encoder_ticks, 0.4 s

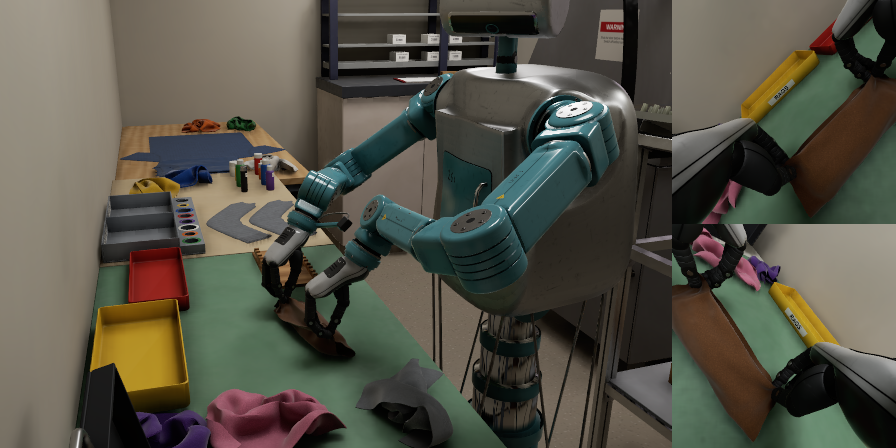R joints 48 35 -64 112 29 -73 45, 466 -102 42, -3 -1 -100, 93 37 -3, 0, tips 18 46 122, 24 56 126, 4 50 123. L joints 73 34 -96 121 29 -85 92, 429 99 55, -3 0 -100, -100 -1 3, 0, tips 16 -44 122, 17 -58 125, 4 -52 123. Torso joints 341. Base. Camera 712 1114 589, -27 -91 -31, -96 28 0
2596,2451,1322,3326,2376,1221,2564,0,18,46,122,24,56,126,4,50,123,2875,2440,961,3422,2374,1082,3100,0,16,-44,122,17,-58,125,4,-52,123,341,0,0,2048

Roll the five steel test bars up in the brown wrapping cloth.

2592,2441,1318,3292,2368,1246,2554,0,19,69,110,19,35,115,4,46,120,2880,2437,949,3405,2373,1100,3102,0,19,-68,110,20,-37,116,5,-47,120,341,0,0,2048
